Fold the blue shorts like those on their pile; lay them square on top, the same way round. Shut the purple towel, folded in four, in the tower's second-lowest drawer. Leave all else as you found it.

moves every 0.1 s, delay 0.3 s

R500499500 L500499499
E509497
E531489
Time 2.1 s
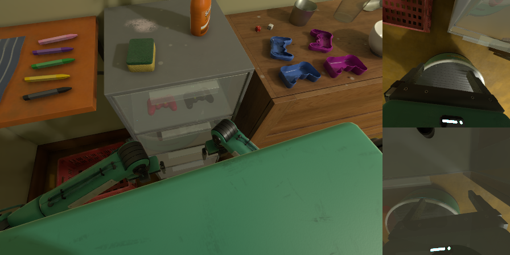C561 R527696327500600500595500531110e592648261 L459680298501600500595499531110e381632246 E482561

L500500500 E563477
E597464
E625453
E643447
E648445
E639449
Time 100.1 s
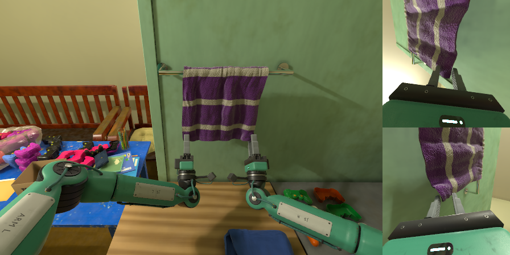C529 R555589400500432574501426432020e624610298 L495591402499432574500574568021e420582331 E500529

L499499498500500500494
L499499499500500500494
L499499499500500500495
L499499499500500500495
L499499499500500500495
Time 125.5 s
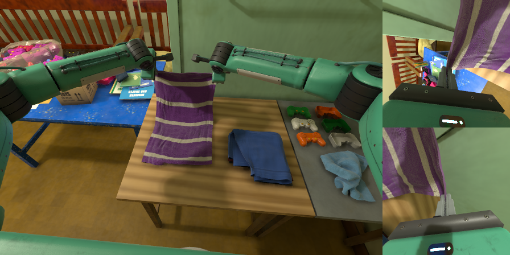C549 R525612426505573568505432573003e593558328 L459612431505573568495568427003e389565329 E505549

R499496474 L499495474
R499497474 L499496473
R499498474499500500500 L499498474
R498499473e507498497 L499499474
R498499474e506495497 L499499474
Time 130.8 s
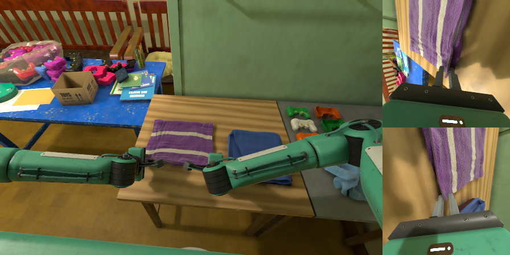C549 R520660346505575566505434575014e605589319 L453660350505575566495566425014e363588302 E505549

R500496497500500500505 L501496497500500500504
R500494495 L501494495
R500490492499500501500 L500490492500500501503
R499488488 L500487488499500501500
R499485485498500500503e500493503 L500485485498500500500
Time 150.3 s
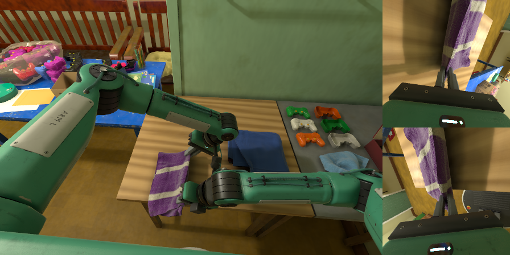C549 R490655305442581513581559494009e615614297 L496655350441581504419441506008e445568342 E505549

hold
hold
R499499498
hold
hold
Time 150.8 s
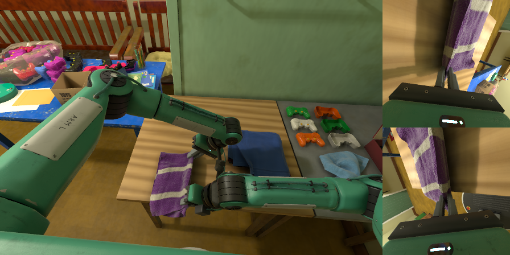C549 R492658305441580513580560494009e617614294 L498657350440580505420440505008e448570341 E505549

R500501499 L501501500
R501503499500499501506 L501503500500500500507
L501502499
R500500499500500501510 L500500499500500501510
R499498499500500500508 L500498499500500500509
R500498499500500500506 L500498499500501500507
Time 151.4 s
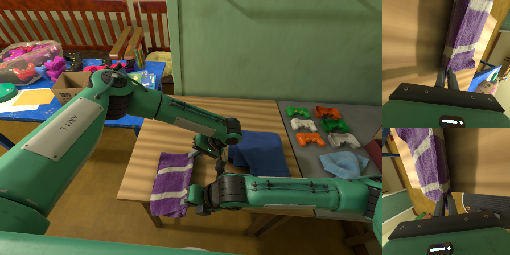C549 R492658305441580512580560494010e618614294 L498658350440580504420440505009e449571341 E505549

R499498499
R500497499500500500506 L500497499500500500511e502497500
R502494499 L502494499e502496500
R505491499500500499503 L505490499500500499500e502495500
R509486498500500498500 L509485498500500498500e503494500
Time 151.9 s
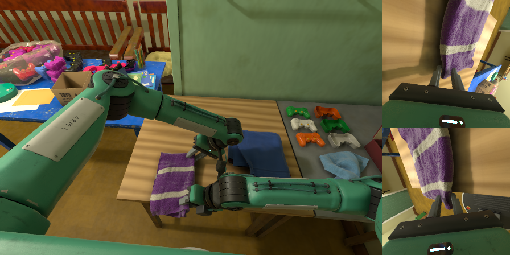C549 R492658305440579512579560494030e618614294 L499658350440580505421439506030e449571341 E505549

R513481498500500497500 L513480498500500498504e505490500
R516477498500500497500 L516477498500500497500e507488501
R516476498500500497500e513482506 L517477498500500497500
R511483498 L511483498500500498500
hold
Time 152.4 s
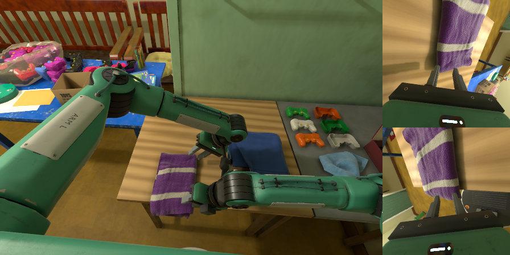C549 R497654305442581512581559494033e621611294 L503653350441581504419441506034e451568341 E505549

hold
hold
hold
hold
R498499499
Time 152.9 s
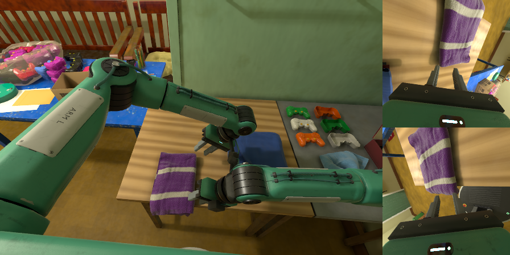C549 R501646304445582512582556494033e625605295 L507646350444582504418443506034e453563341 E505549

R497499499 L498499499
hold
hold
hold
B499500500
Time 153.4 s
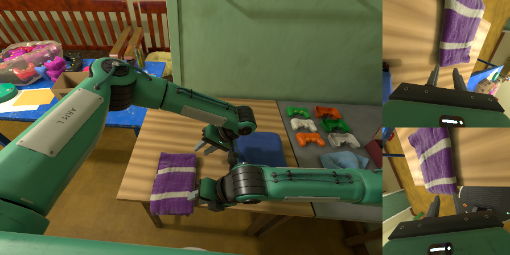C549 R501646304444582512582556494033e624605296 L507646350443582504418443506034e452563341 E505549

B491500500
B477500500
B461500500
B449500500
B444500500
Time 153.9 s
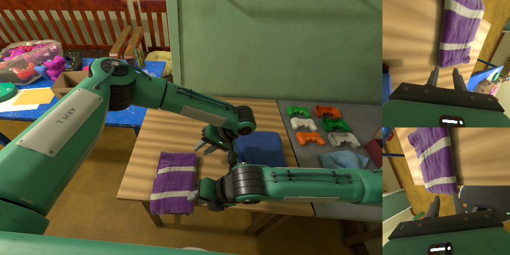C549 R501646304444582512582556494033e624605295 L507646349443582504418443506034e452563341 E505549

B446500500
B453500499
B466500499
B482500500
hold
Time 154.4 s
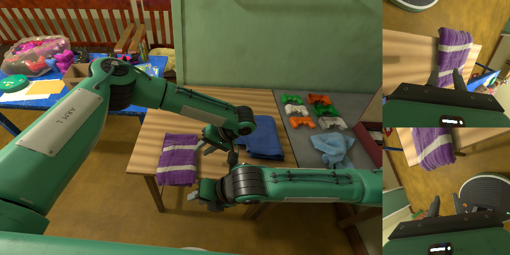C549 R501646305444582512582556494033e624605299 L507645350444582505418443506034e452563345 E505549

hold
hold
hold
hold
hold
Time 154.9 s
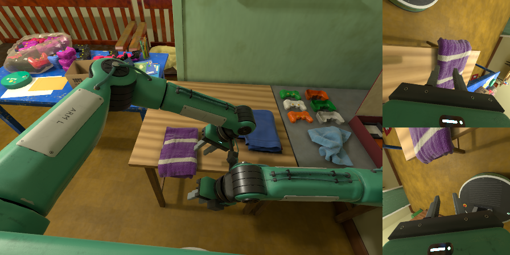C549 R501646305444582512582556494033e624605295 L507646350443582504418443506034e452564340 E505549

hold
hold
hold
hold
R506501499501495495503 L496496496501495495504
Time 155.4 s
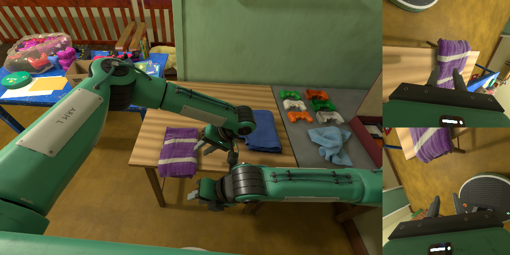C549 R501646304444582512582556494033e624605296 L507646350444582504418443506034e452563341 E505549

R514503501503490491504 L493494493503490490507
R516504502504487489500 L490493492503487488500
R516505501503487488500 L491494491503487489504
R517505501503487488500 L492494491503487489500
R517505501503487488504 L492495491503487488504
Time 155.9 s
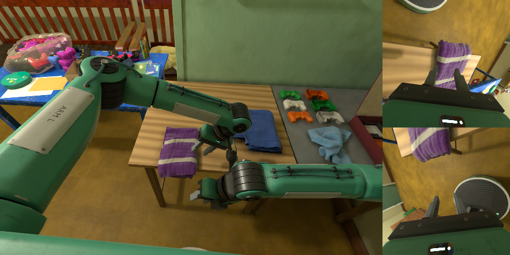C549 R505647305450586510587550503037e625602297 L505644348451587502413451497041e447563342 E505549

R516504501503488488500 L492495491503487488500
R515504501503488488500 L493496491503487488503
R514504501504487488500e495486512 L493497491503487488500
R515504501504487489503e494485511 L493497491503487489504
R514504501503488489500 L493497491503487489500
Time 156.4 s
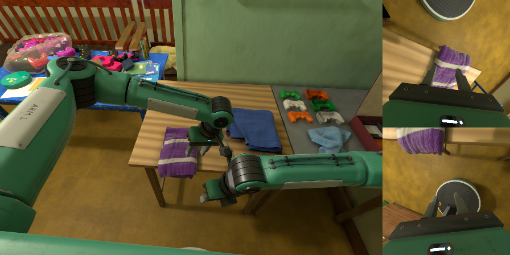C549 R514650306470595505592528529041e624593303 L501642343473596497408473471052e427563342 E505549

R514505501503488488500 L494498490503488488504e471502494
R513505501503487488500 L494498490503488488500
R513504502504487489503 L494498491503487489504
R512504503507487490500 L494499491506487490500
R511504503510486492500 L493501490509486491504
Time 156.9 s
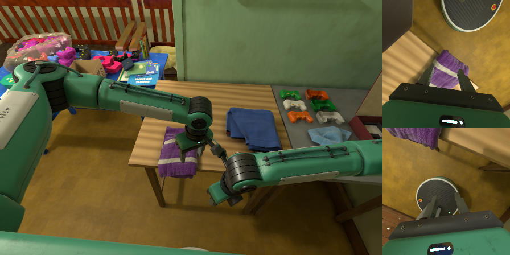C549 R521652307487599507587508549044e622587308 L499640339492600499413492452060e414563339 E505549

R510505503512485493500e497493504 L493501489510486492500
R510505503512485493504e499494503 L493501489511486493504
R510505504512485493500e498495503 L493502488511486493500
R509506504511486494500e498497502 L493503487511486492504
R509505504512486494500e498498501 L492503487511486492500
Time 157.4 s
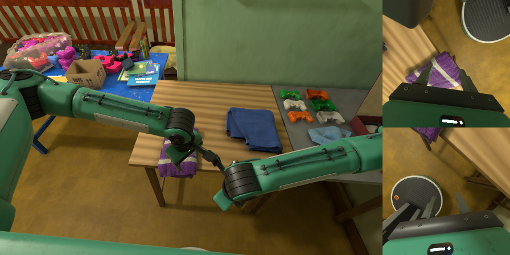C549 R528655309499598521571486569051e619584311 L495641334508599513428514432072e401566335 E505549

R508505503512485493503e498498502 L492503487511486492505
R508505503512485493500e498498502 L492504488511486492500
R507505503511485493500e498498502 L493504488511486493503
R507504503511486494500e500498501 L493505488511486493500
R507504503512486494503 L494505489511486492503
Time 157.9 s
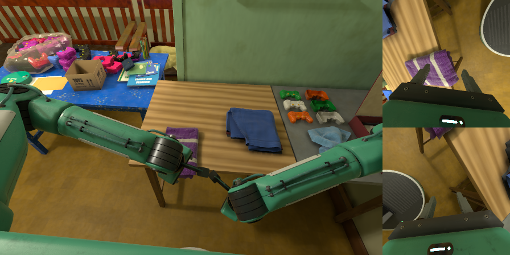C549 R532658312501591541548463579054e618583313 L492643328516592535451538422081e395573332 E505549

R507503503512485493500e507508493 L493505491511486492500
R505502502512485493500e513517485 L493505492511486493503
R506502501512485494500e517519479 L494505494511486493500
R506501501512486494500e518519477 L495505495511487493500
R505500502513491495500e514521478 L495505498513492495500
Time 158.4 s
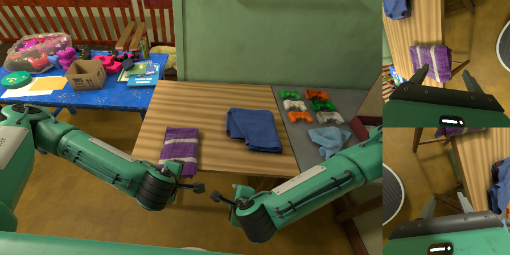C549 R536661314497579561518440578057e620586310 L488646323516580558481560423090e395589327 E505549

R505499503515497497504e510525478 L495506499515497497504
R505498503516499499500e508525477 L496507500516500498500
R505498502517499499500e508524477 L496508500516501499500
R505498501517500499500e507522477 L497508500516501499500e500520490
R505497501516500499500e506521477 L497509499516501499503e495525483
